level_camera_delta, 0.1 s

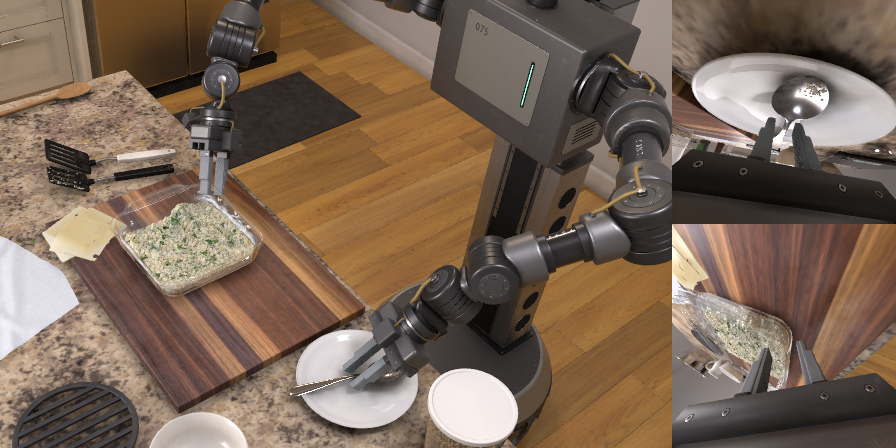R -162 976 1197, -2 79 -61, 49 54 68, 36. L 115 1019 798, -66 72 -22, 34 3 -94, 25. Camera 1955, 5 66 75, 100 -8 0

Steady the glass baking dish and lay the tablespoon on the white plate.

R500488509 L500481500
